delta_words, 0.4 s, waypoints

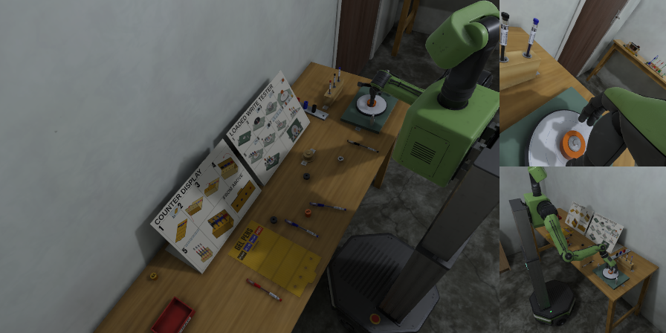R 439 1222 1252, -2 100 0, 33 1 95, 61, tips 15 10 125, 24 84 125, 6 88 125, -10 40 66. Base. Camera 1294, -9 80 59, 99 11 0

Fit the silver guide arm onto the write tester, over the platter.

R left 30 up 46 near 17 tipnear 2 cw 3 tipleft 1 close 2t500500500i500501500m500497500r500500500 B500500500
